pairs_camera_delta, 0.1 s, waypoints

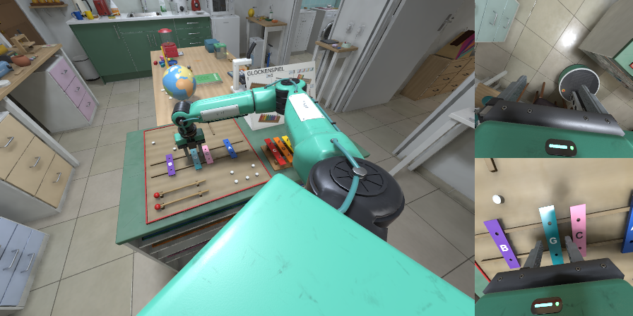R -192 -16 737, 0 67 75, 93 -27 24, 46. L -589 273 105, 0 67 75, 69 -54 48, 110. Base. Head -46 48. Camera 579, 0 -67 -75

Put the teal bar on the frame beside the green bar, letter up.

R: position x=+0 y=+11 z=+12 rotation rx=+0.2 ry=+0.0 rz=+0.0 | L: position x=+0 y=-1 z=+0 rotation rx=+0.0 ry=-0.1 rz=+0.1 | head pan=+0.6 tilt=+0.0
